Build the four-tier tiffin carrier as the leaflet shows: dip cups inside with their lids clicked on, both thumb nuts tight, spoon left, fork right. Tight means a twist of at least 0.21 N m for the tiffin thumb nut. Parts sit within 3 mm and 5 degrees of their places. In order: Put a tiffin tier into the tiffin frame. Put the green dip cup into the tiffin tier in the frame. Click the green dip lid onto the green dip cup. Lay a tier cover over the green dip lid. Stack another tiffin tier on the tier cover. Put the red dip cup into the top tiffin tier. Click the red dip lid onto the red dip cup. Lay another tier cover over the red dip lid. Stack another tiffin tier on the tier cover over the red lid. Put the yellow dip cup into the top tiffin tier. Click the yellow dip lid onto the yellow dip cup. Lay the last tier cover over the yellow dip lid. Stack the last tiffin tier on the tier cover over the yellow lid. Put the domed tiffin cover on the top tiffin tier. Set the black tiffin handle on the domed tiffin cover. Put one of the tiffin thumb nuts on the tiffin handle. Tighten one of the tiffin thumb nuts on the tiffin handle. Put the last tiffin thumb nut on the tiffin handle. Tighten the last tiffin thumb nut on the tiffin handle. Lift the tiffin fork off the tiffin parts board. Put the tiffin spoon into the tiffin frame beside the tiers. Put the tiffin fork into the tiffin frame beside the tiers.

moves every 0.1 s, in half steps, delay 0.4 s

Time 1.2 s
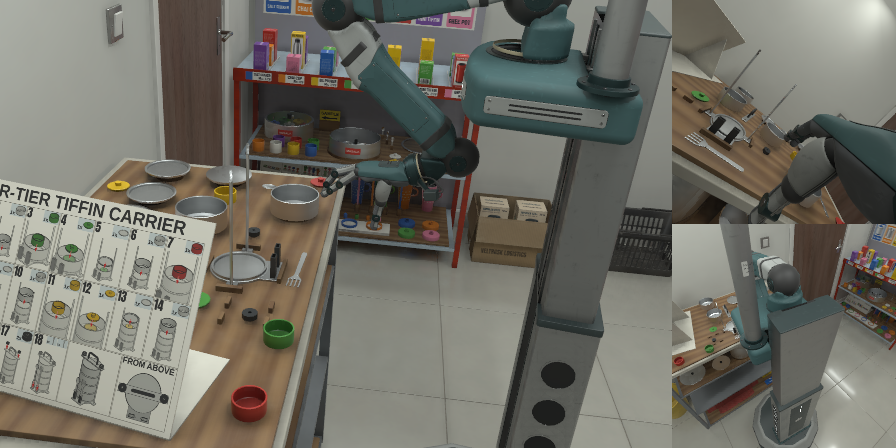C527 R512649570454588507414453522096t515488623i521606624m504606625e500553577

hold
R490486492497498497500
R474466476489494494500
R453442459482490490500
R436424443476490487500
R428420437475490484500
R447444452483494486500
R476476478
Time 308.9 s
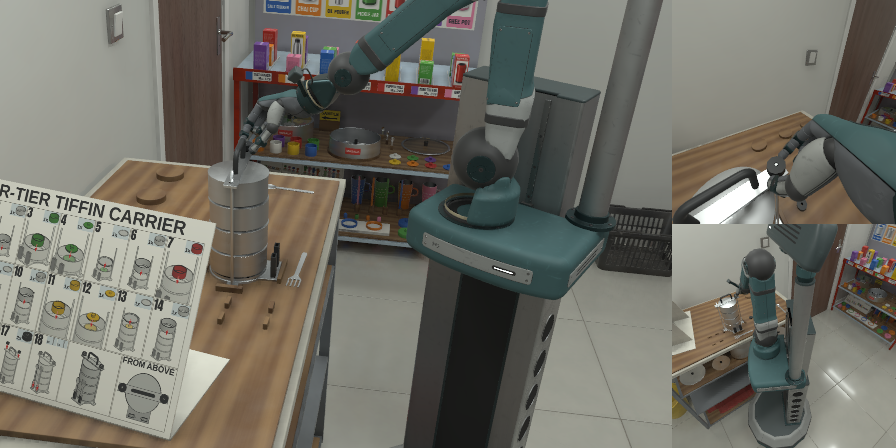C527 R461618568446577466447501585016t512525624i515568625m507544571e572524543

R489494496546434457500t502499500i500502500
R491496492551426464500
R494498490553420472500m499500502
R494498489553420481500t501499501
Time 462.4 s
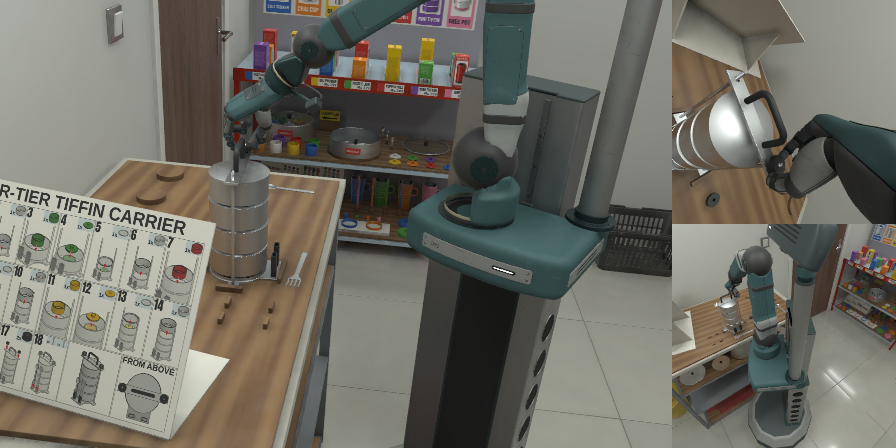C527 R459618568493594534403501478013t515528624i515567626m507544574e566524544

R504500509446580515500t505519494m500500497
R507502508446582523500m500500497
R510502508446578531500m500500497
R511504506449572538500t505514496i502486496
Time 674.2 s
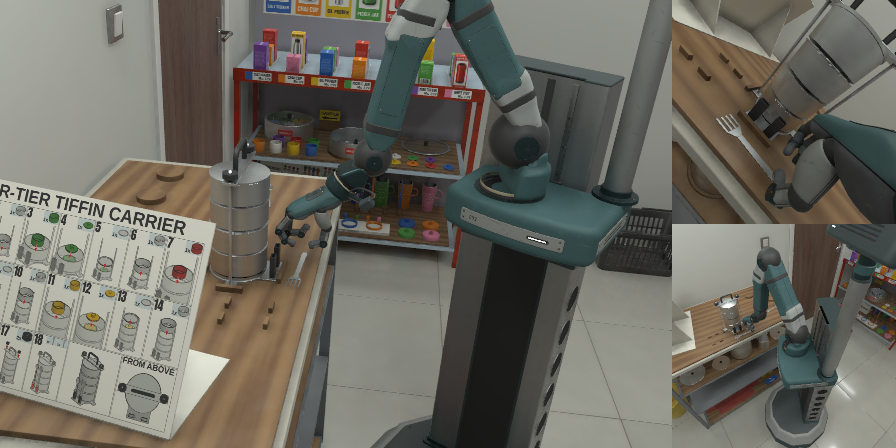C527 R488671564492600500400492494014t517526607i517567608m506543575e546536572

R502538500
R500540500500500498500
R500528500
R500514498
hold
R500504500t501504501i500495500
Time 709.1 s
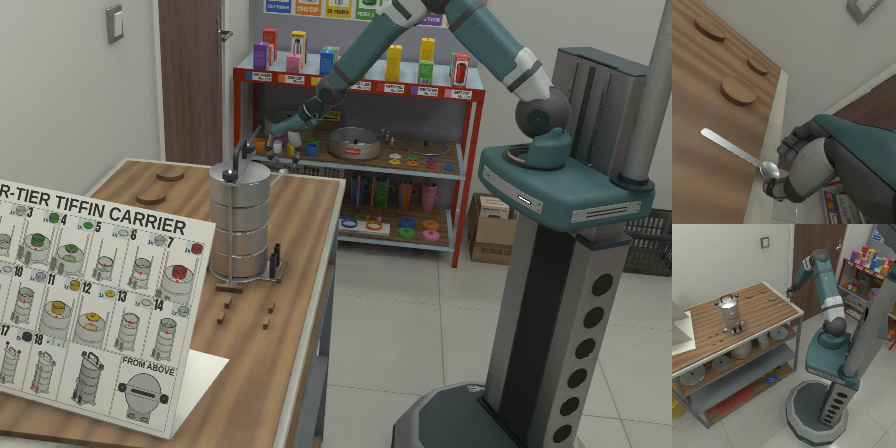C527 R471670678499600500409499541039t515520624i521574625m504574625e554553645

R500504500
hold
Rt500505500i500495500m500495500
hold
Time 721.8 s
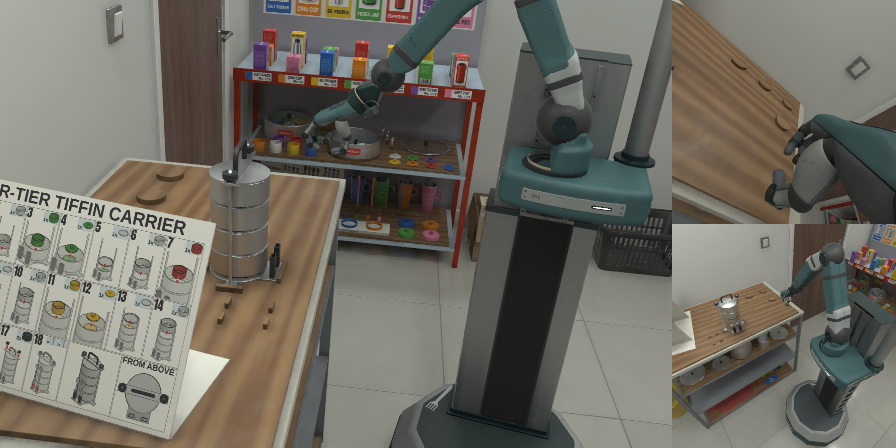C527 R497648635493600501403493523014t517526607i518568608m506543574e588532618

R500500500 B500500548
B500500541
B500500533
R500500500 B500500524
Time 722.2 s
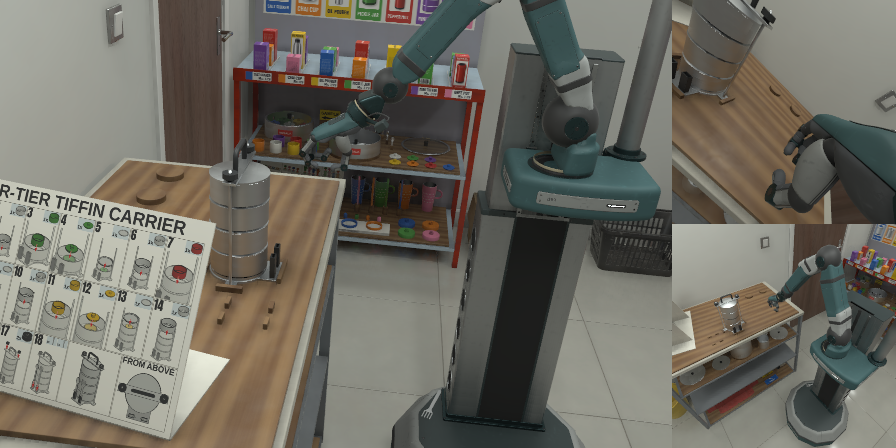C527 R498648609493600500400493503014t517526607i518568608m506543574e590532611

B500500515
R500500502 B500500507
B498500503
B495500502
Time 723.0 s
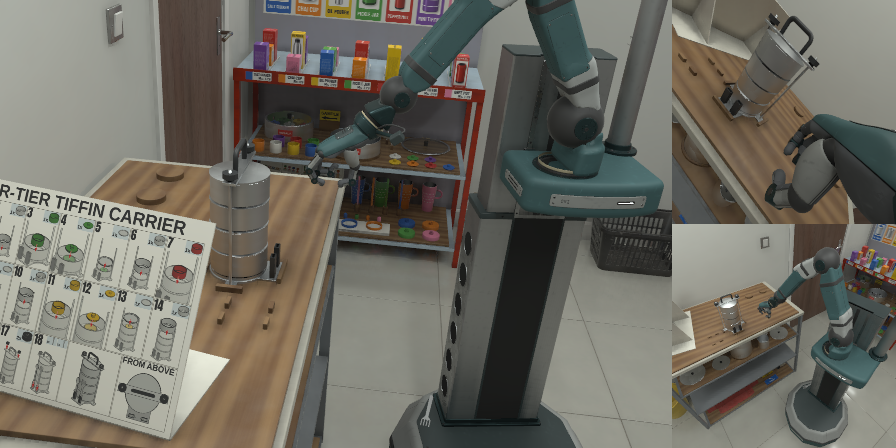C527 R501648590493600499401493488014t517526607i518568608m506543574e592532605

B472500511
B469500513
B465499515
B461499516
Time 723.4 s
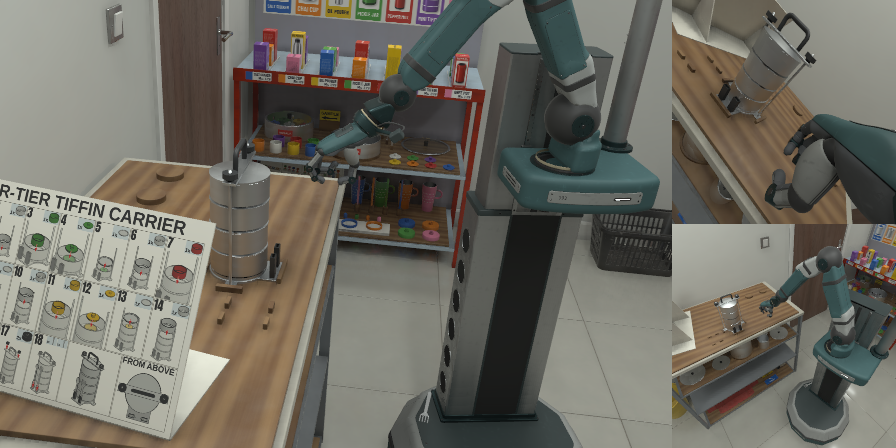C527 R501648595493600499401493486014t517526607i518568608m506543574e592532613

B456499516
B453499516
B449499519
B446499521
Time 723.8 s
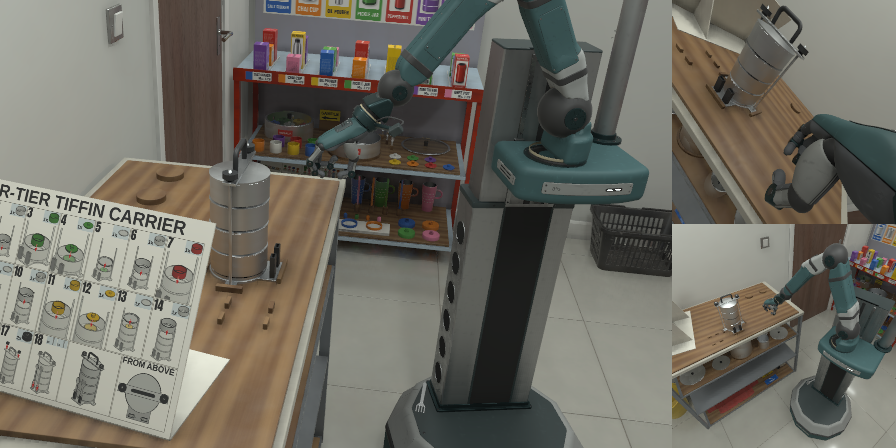C527 R501648602493600499402493483014t517526607i518568608m506543574e591532622

B443499522
B441499523
B437499524
R500500498 B434498526
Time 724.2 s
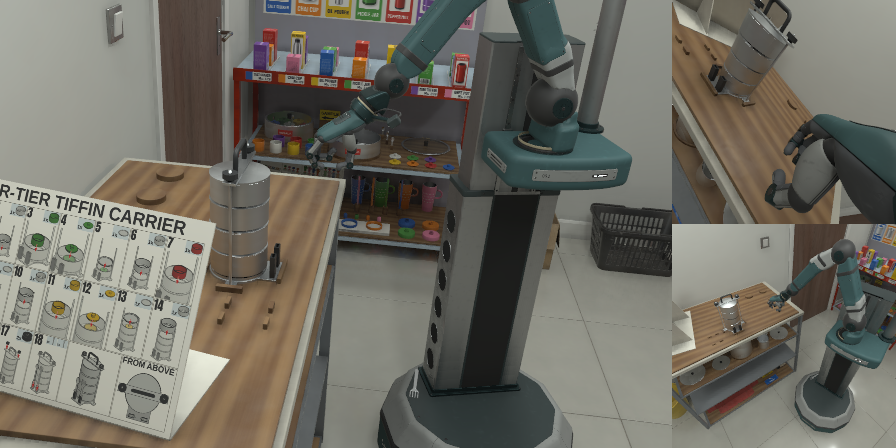C527 R500648614493600498403493478014t517526607i518568608m506543574e589532639

B432498527
B430498527
B428498527
B426498529
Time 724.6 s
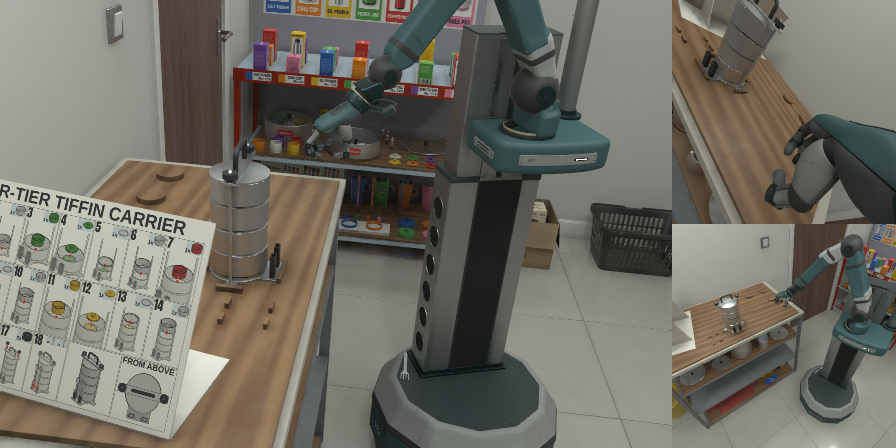C527 R498648630493600498404493471014t517526607i518568608m506543574e585532661

B424498529
B423498530
B423498530
B422498531
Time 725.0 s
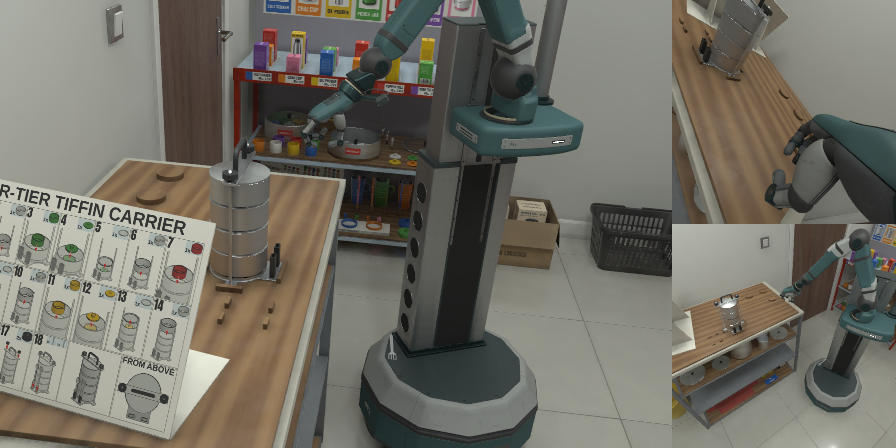C527 R494648651493600497407493463014t517526607i518568608m506543574e577532692

B420497531
B420497531
B420498530
B421498529
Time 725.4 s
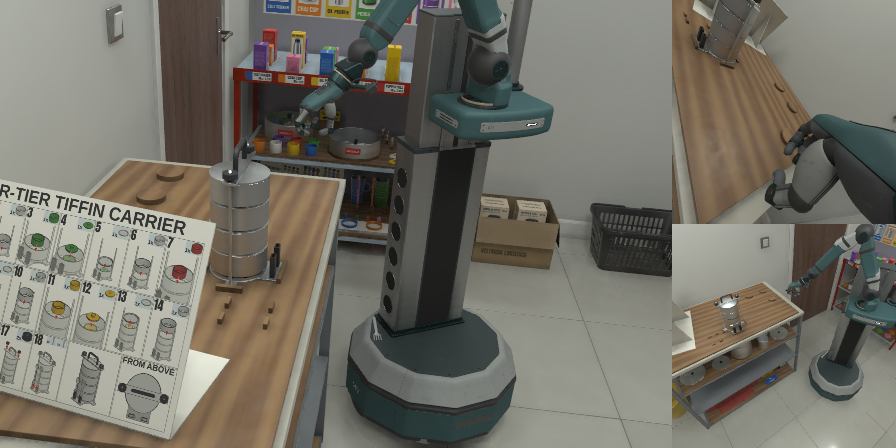C527 R489648669494600497411493456014t517526607i518568608m506543574e570532713

B420497531
B421497531
B422498529
B424498528
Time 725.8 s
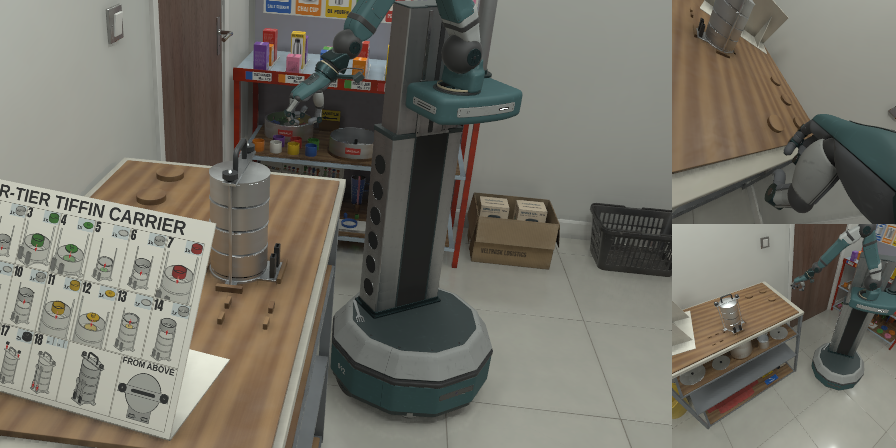C527 R481648689494600496415493448014t517526607i518568608m506543574e558532740

B425498529
B426498529
B428498528
B430498527
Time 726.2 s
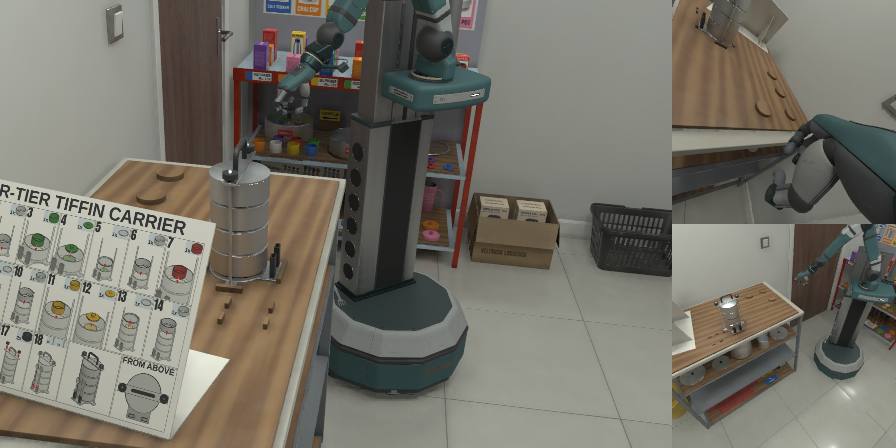C527 R470648710494600496420493440014t517526607i518568608m506543574e539532772

B432498526
B435498525
B438498524
B441498522
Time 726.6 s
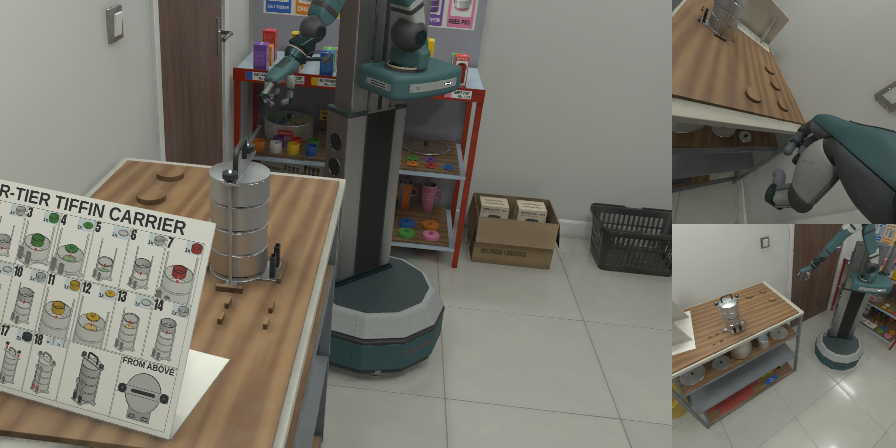C527 R460648727495600495426493433014t517526607i518568608m506543574e524532794

B444498520
B446499519
B450499518
R500500500 B454499518
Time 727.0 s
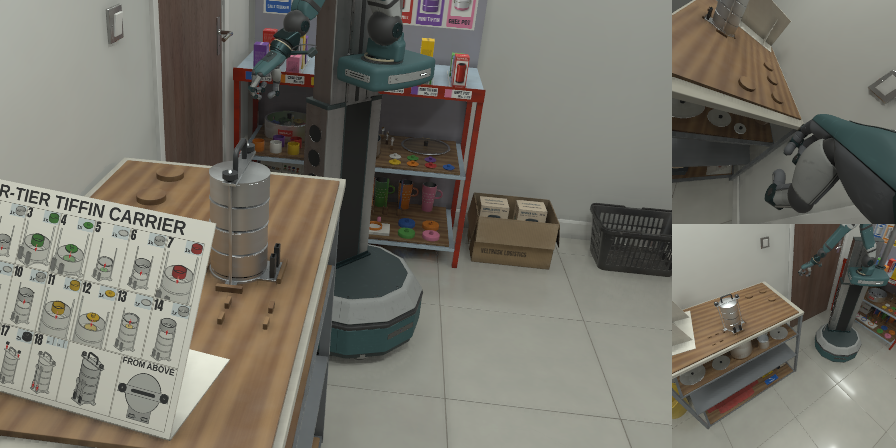C527 R450648741495600495431493428014t517526607i518568608m506543574e509532812

B458499517
B461499514
B465499512
B469499510
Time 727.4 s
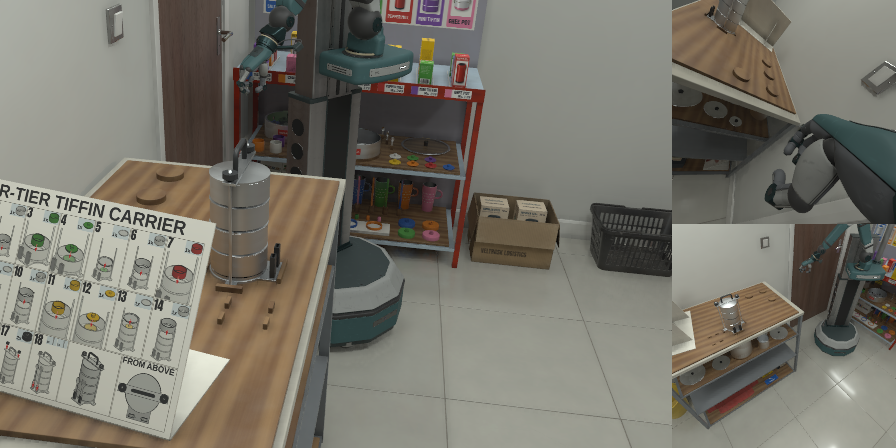C527 R441648752496600494435493424014t517526607i518568608m506543574e496532826

B474499508
B478500506
B482500505
B486500505
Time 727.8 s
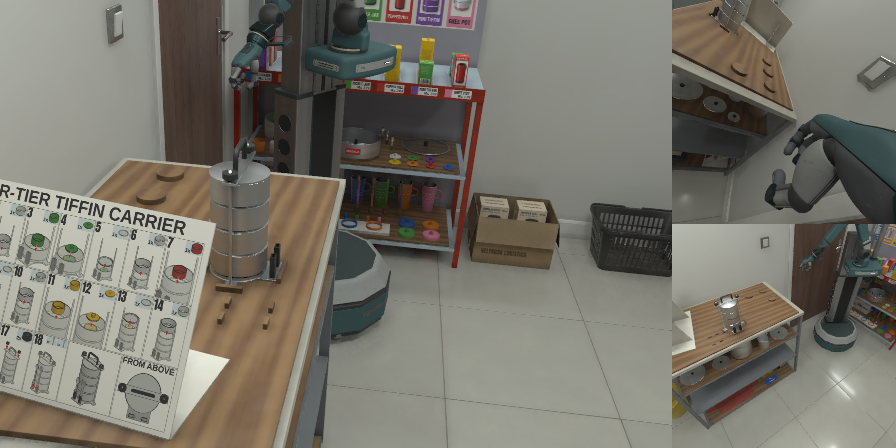C527 R435648759496600494438493421014t517526607i518568608m506543574e488532833

B491500504
B495500503
hold
hold
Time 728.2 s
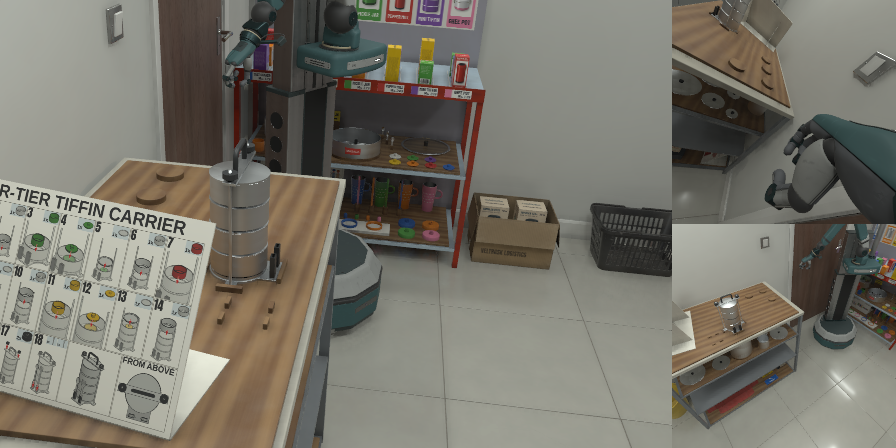C527 R430648763496600494440493420014t517526607i518568608m506543574e482532839

B500500500
R500502500
R500506500e500506500
R500514500e500514500
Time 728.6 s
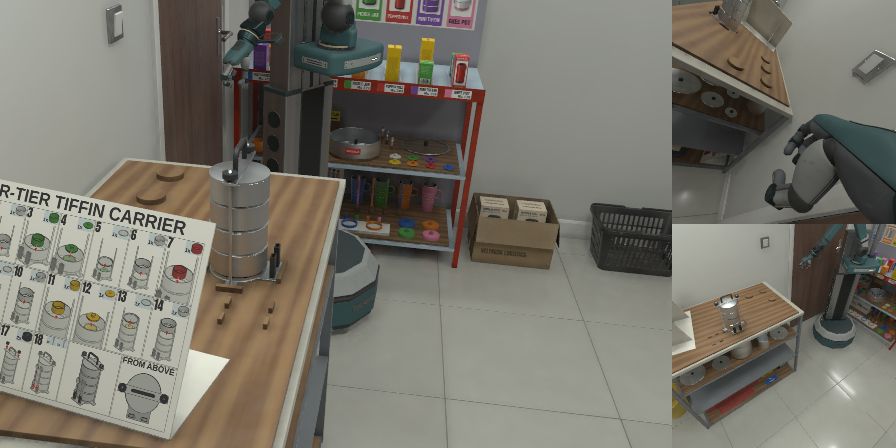C527 R428648764496600494441493420014t517526607i518568608m506543574e480532841

R500520500e502522500
R500526500e502528500
R500532500e502534500
R500540500e500540500
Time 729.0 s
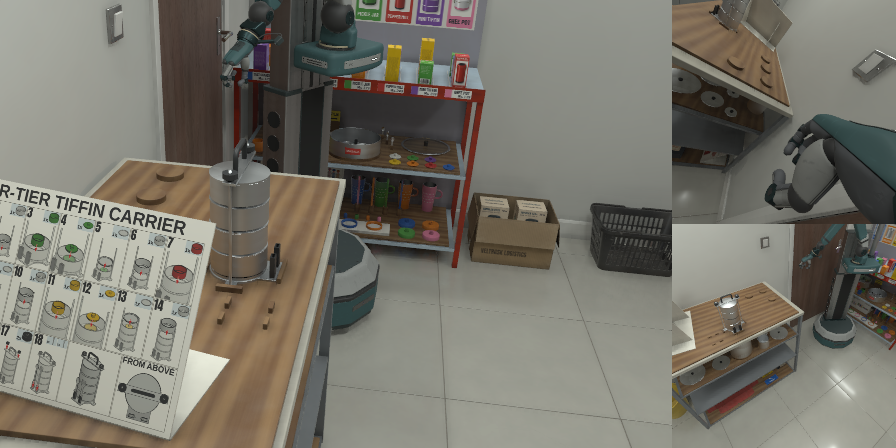C527 R428648765496600494441493420014t517526607i518568608m506543574e480533840

R500546500e498544498
R500552500e497546495
R500554500e495548495
R500550500e498546498
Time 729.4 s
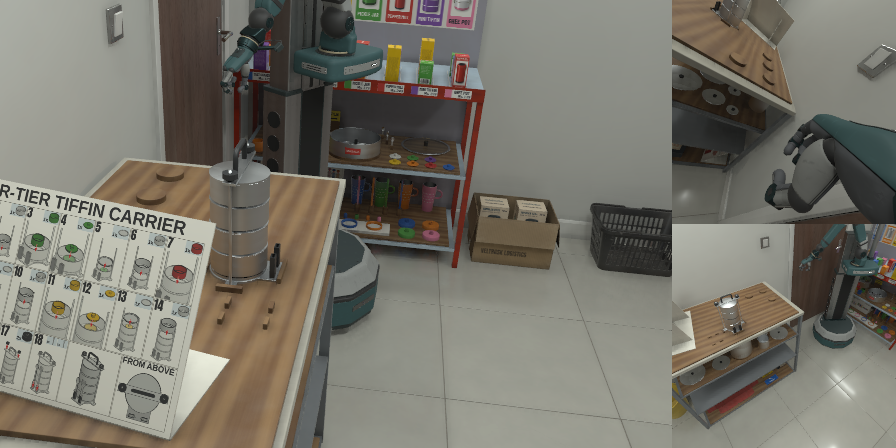C527 R428654765496600494441493420014t517526607i518568608m506543574e480538840

R500544500e500544500
R500540500e502542502
R500542500e502542502
R500542500e500544500
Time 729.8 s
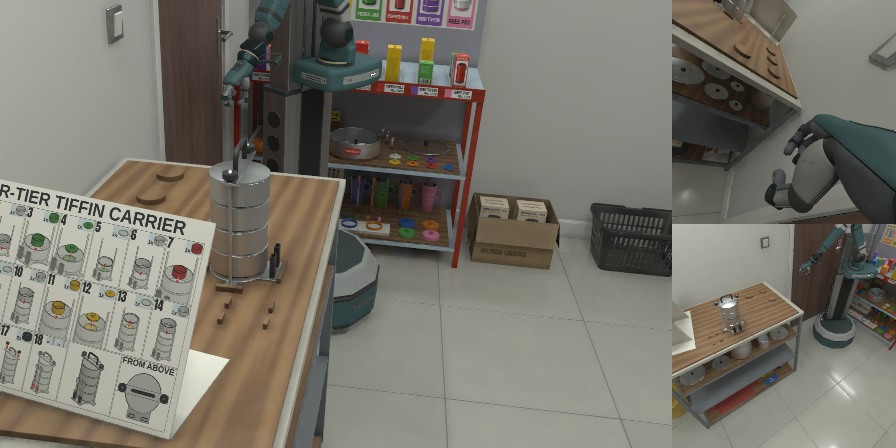C527 R428666764496600494441493420014t517526607i518568608m506543574e479550839

R502544500e500544500
R500546500e500544500
R500544500e500544500
R500544500e500544500
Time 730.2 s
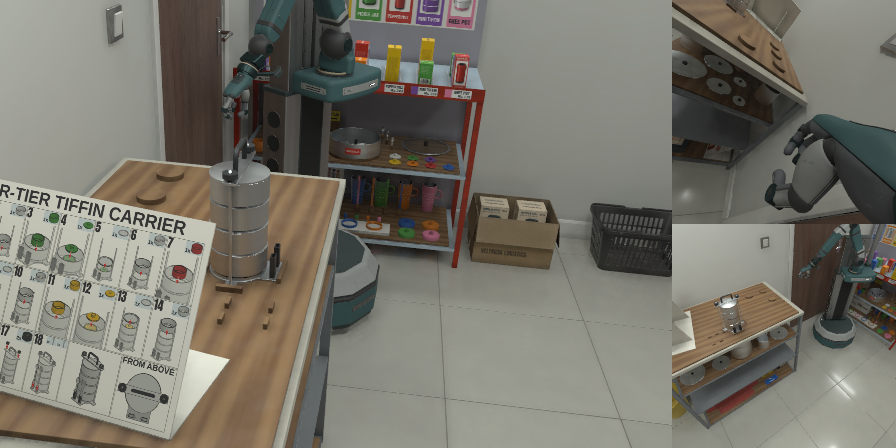C527 R428673764496600494441493420014t517526607i518568608m506543574e479557840

R500542500e500542500
R500542500e500542500
R500540500e502542500
R500540500e502542502
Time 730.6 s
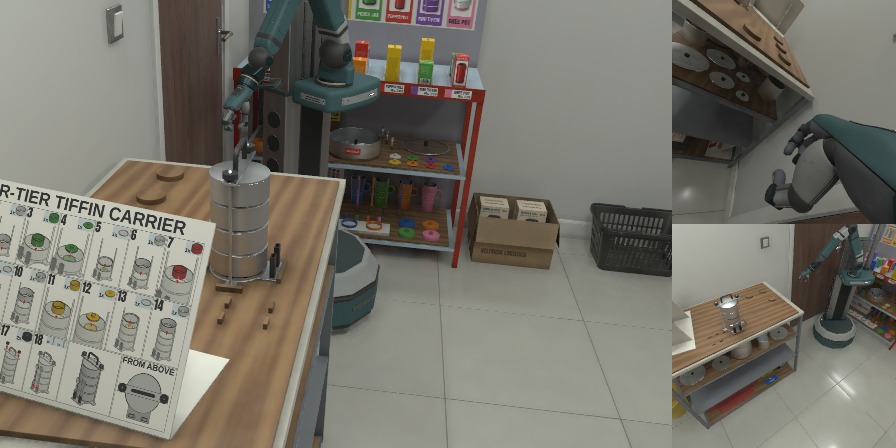C527 R428683764496600494441493420014t517526607i518568608m506543574e479566839

R500544500e500544500
R500544500e500544500
R500544500e500544500
R500542500e502542500
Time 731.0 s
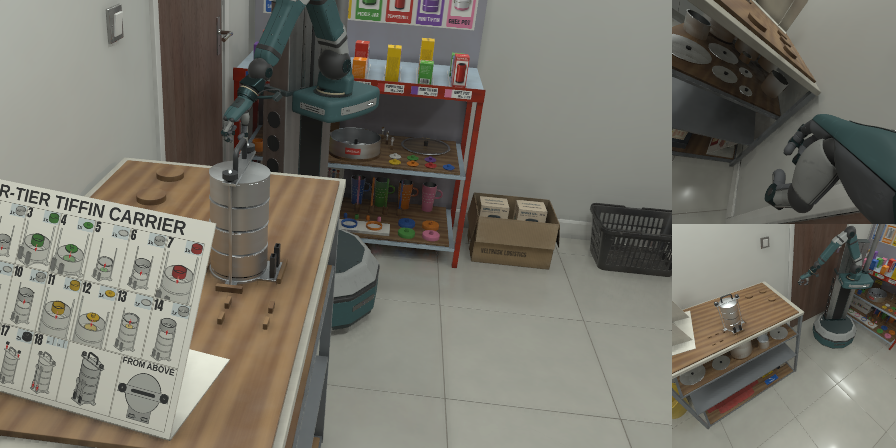C527 R428692764496600494441493420014t517526607i518568608m506543574e479575840

R500544500e500544500
R500544500e500544500
R500542500e500544500
R500544500e500542500
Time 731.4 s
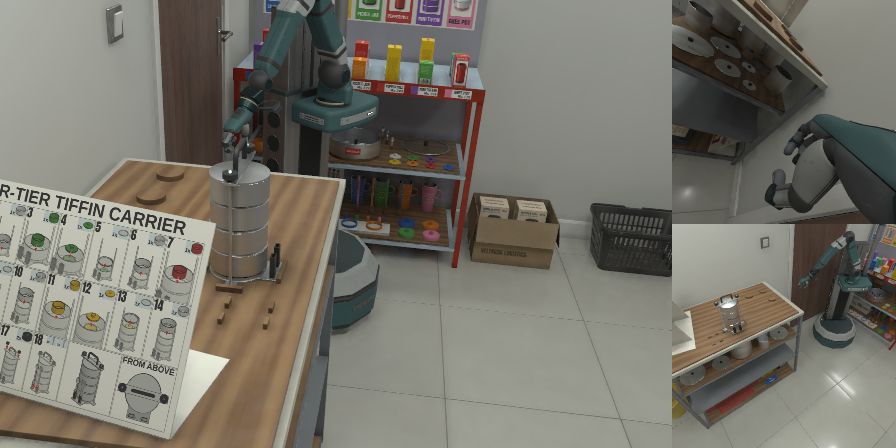C527 R428700764496600494441493420014t517526607i518568608m506543574e479584840

R500542500e500542500
R500542500e502542502
R500544500e500544500
R500544500e500544500
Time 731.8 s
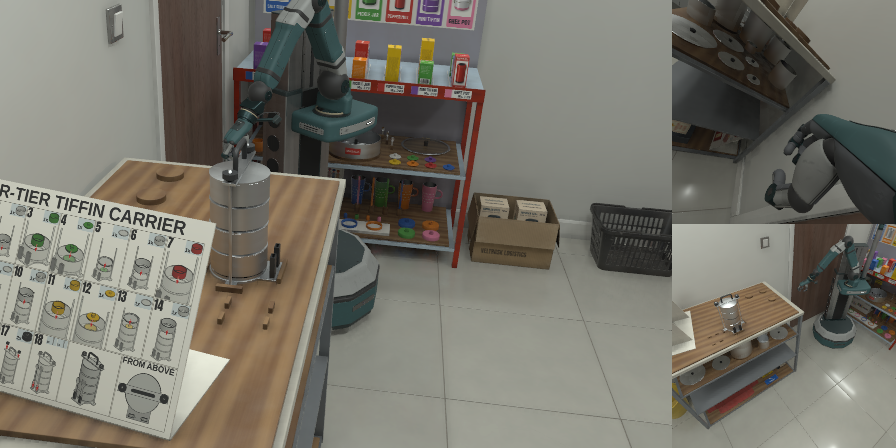C527 R428710764496600494441493420014t517526607i518568608m506543574e479593840

R500542500e500542500
R500540500e500542500
R500540500e500542500
R500544500e500544500
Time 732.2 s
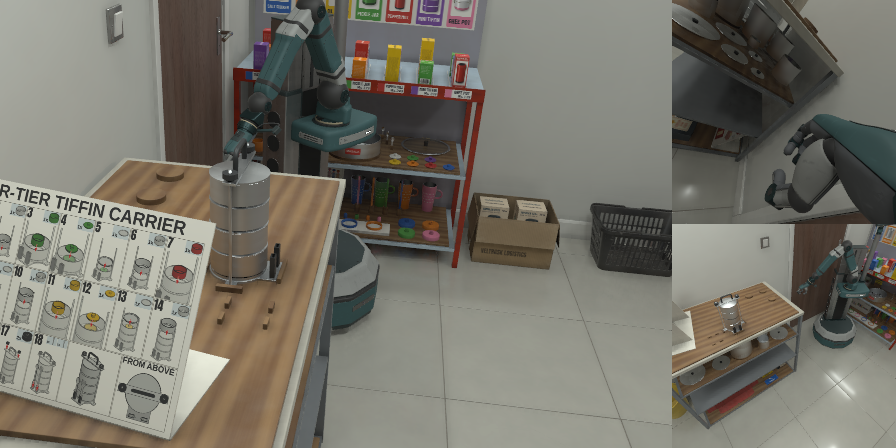C527 R428720764496600494441493420014t517526607i518568608m506543574e479604839

R502544500e500544500
R502544500e500544500
R500544500e500544500
R500544500e500544500
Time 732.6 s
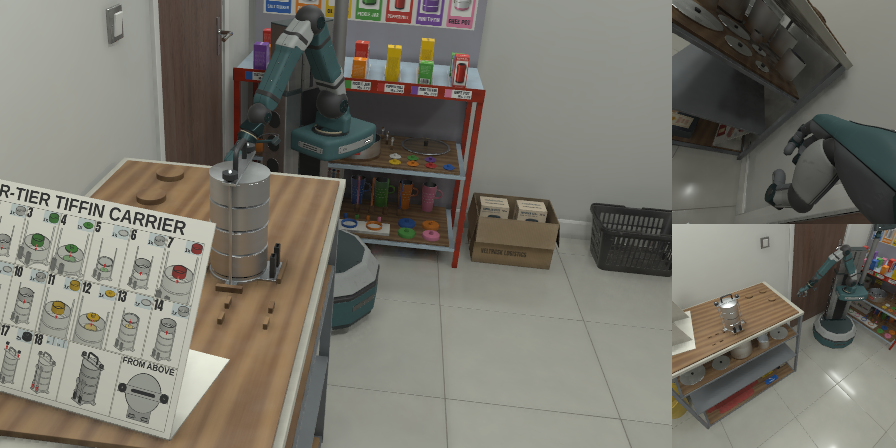C527 R428727764496600494441493420014t517526607i518568608m506543574e479611840

R500542500e500544500
R500540500e502542502
R500534500e503540505
R500528500e505536507
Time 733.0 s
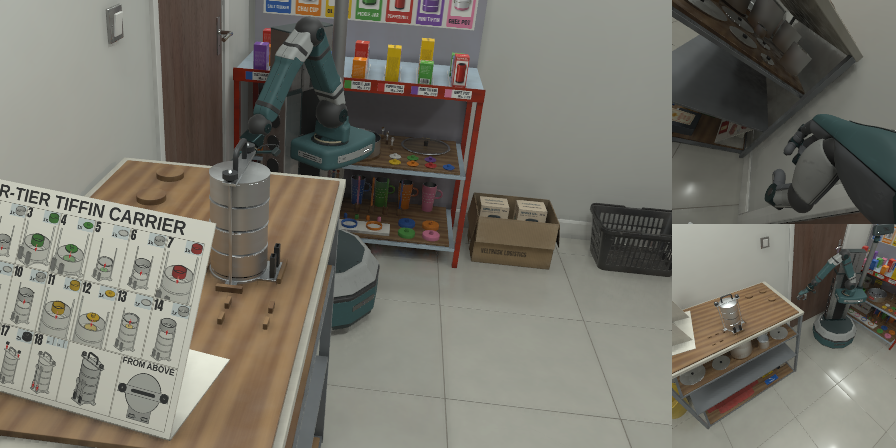C527 R428736764496600494441493420014t517526607i518568608m506543574e479620840

R500520500e503526505
R500514500e500514500
Re498506498
hold
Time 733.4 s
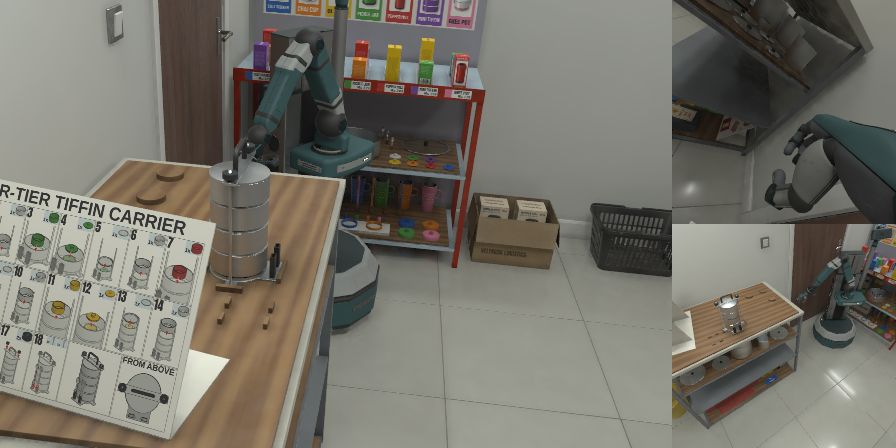C527 R428745764496600494441493420014t517526607i518568608m506543574e480630840

hold
hold
R500506500
R500514500e500514500
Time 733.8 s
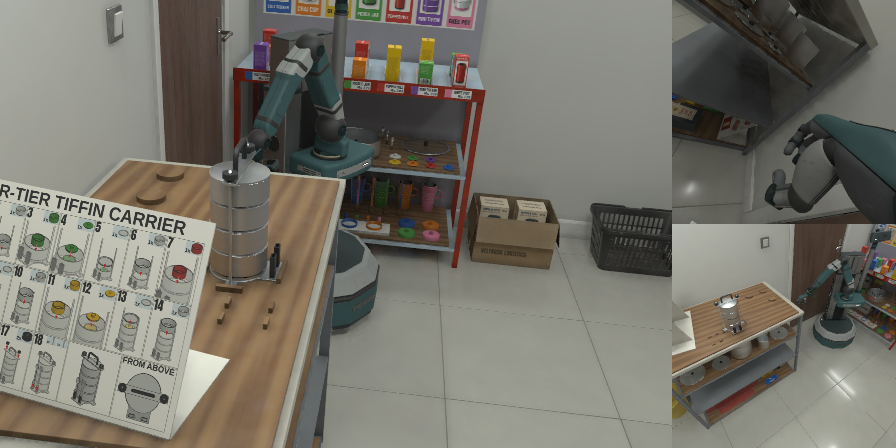C527 R428748764496600494441493420014t517526607i518568608m506543574e480632841

R500526500e500528500
R500536500e502538502
R500544500e498544498
R500554500e495548495
R500554500e495548495
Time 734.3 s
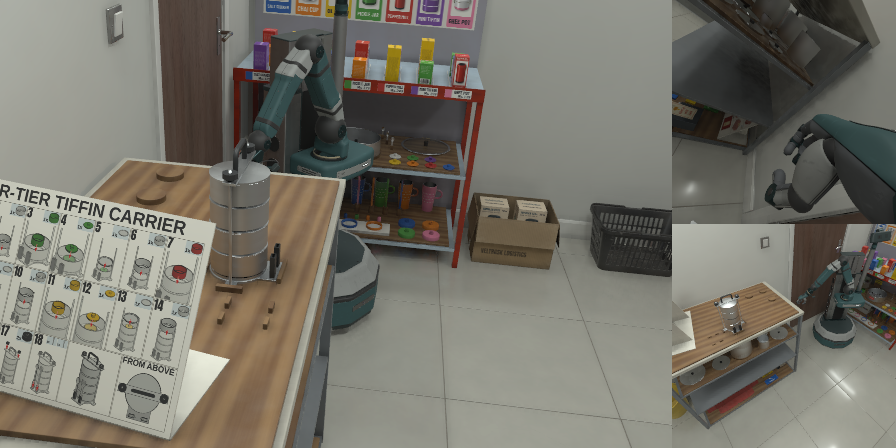C527 R428751765496600494441493420014t517526607i518568608m506543574e480635840

R500548500e498546498
R500542500e500544500
R500542500e500542500
R500542500e500542500
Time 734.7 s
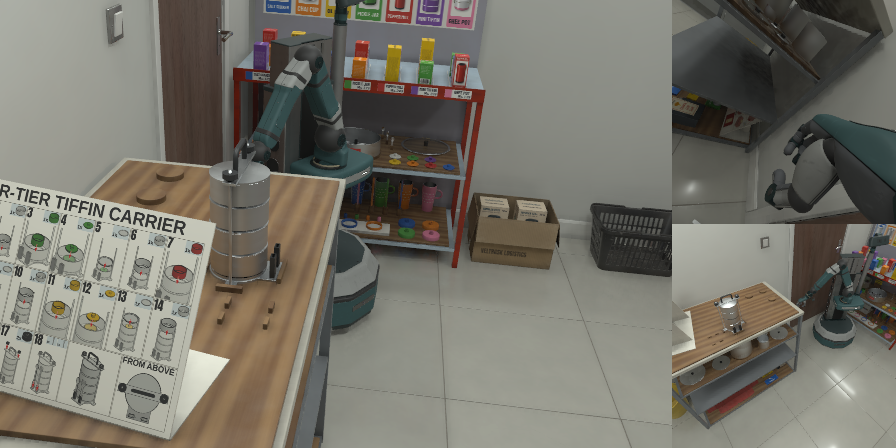C527 R428760764496600494441493420014t517526607i518568608m506543574e479642840

R500542500e500542500
R500544500e500544500
R500546500e500544500
R500546500e500544500
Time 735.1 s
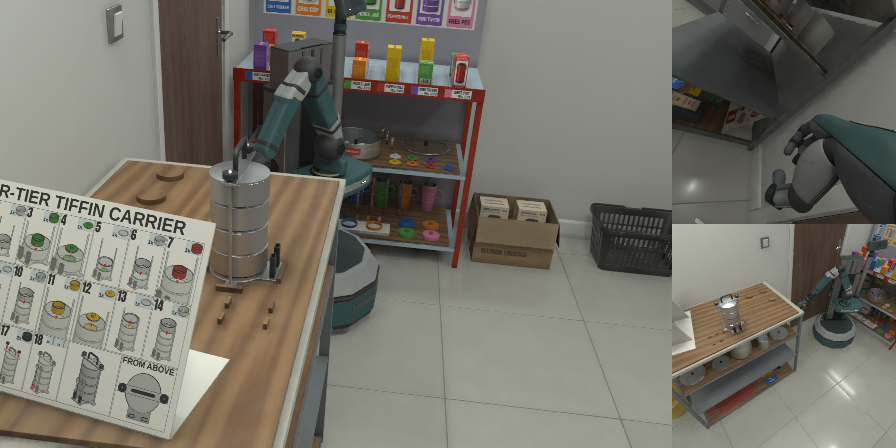C527 R428769764496600494441493420014t517526607i518568608m506543574e479651840

R500544500e500544500
R500542500e502544500
R500542500e502544500
R500542500e500544500
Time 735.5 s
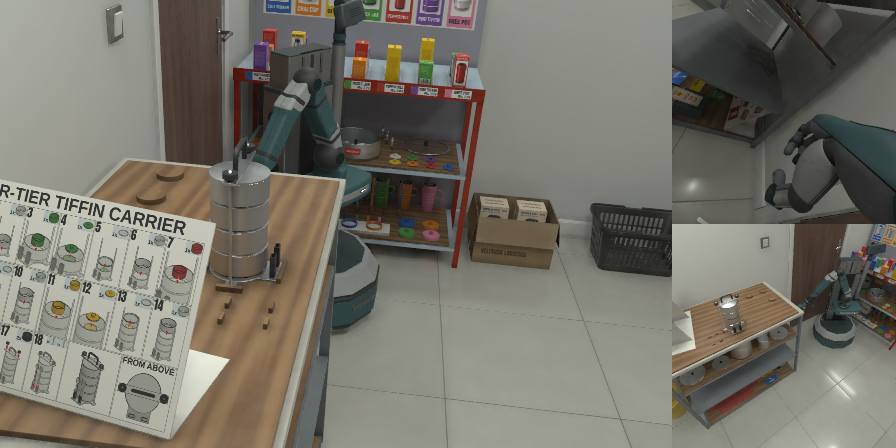C527 R428778764496600494441493420014t517526607i518568608m506543574e479660839

R500542500e500542500
R500542500e500542500
R500540500e502542502
R500534500e505540507
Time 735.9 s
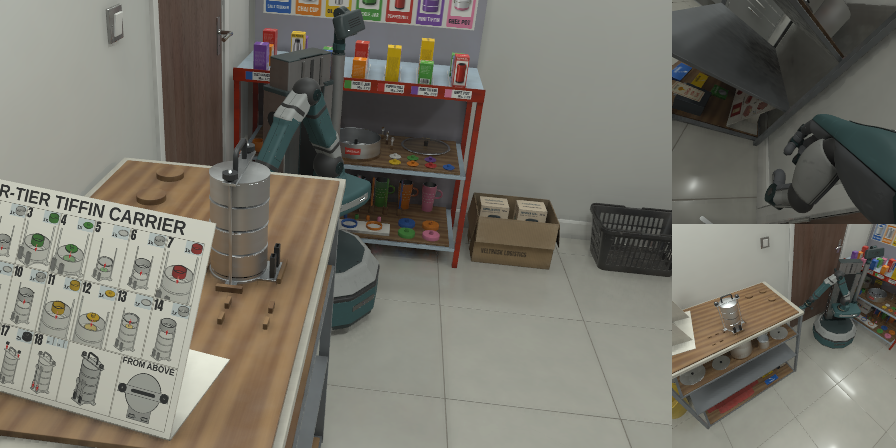C527 R428788764496600494441493420014t517526607i518568608m506543574e479671840

R500524500e507532508
R500512500
hold
hold
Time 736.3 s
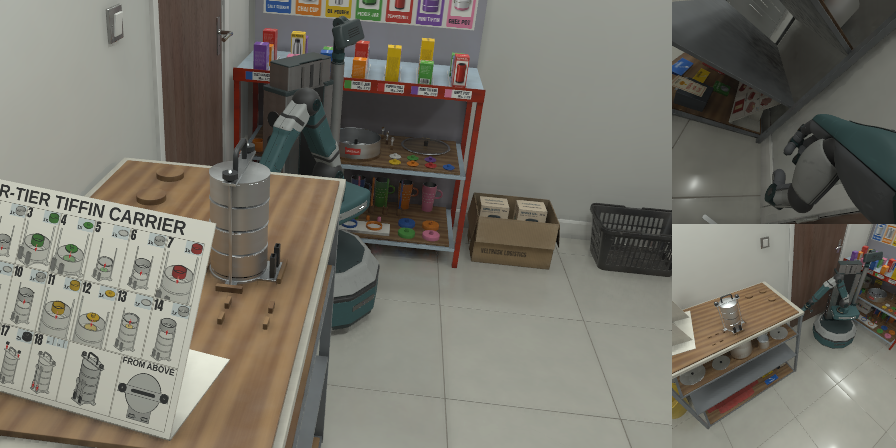C527 R428795764496600494441493420014t517526607i518568608m506543574e479678840

hold
hold
R495528505500502500500
R490558508
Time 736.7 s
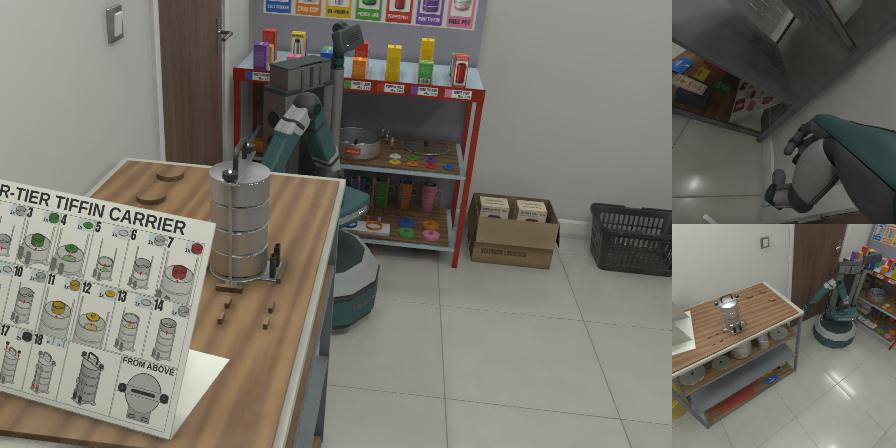C527 R428798764496600494441493420014t517526607i518568608m506543574e480682841

R487584512500504500500
R485592513500504500500
R481600514500506500500
R480602516500506500500
R482602517500506500500
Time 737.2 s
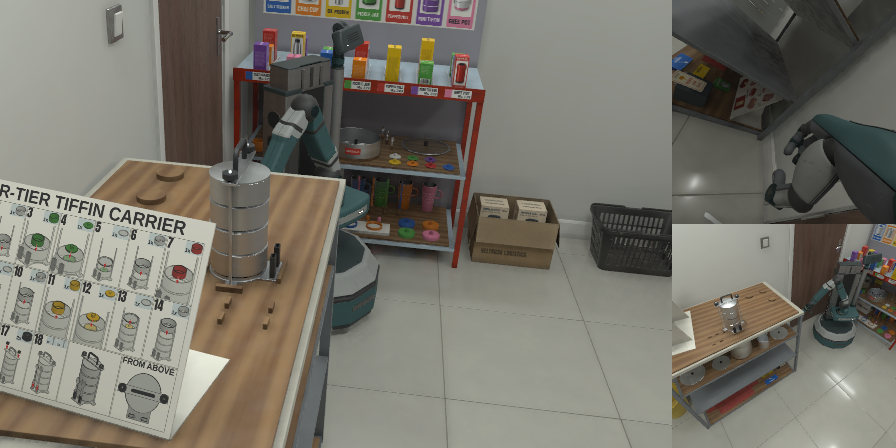C527 R427805765496600494440493421014t517526607i518568608m506543574e475686835

R482602517
R480600516500504502500
R480600516500506502500
R483600515498506500500
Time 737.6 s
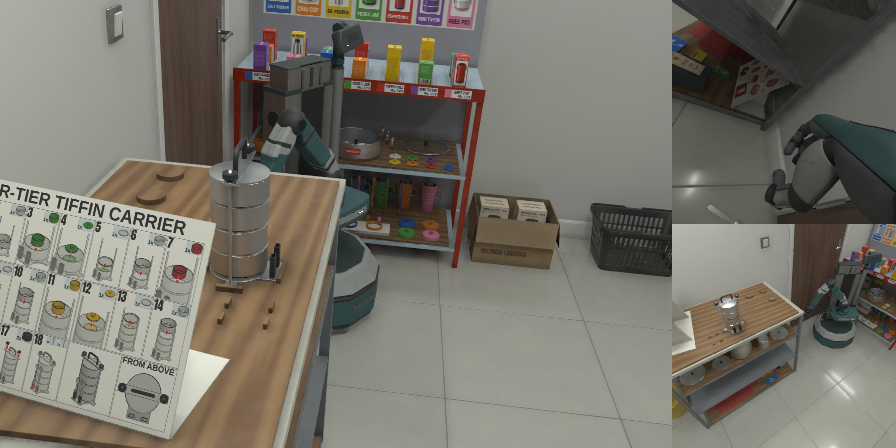C527 R423826768496600495437494423014t517526607i518568608m506543574e464698824

R482602517500506500500
R482600517500506502500
R482600517
R483600515500506500500
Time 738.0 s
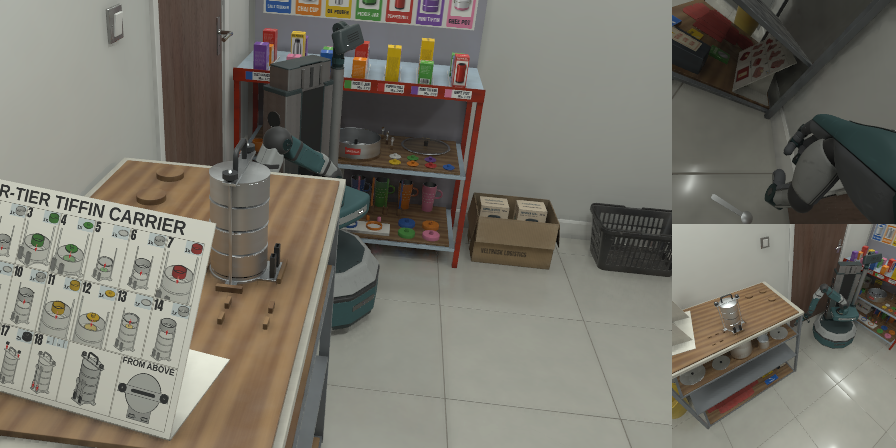C527 R420844771495600495434493425014t517526607i518568608m506543574e456709818

R481598514500506500500
R483582513
R487564512500502502500
R494534507
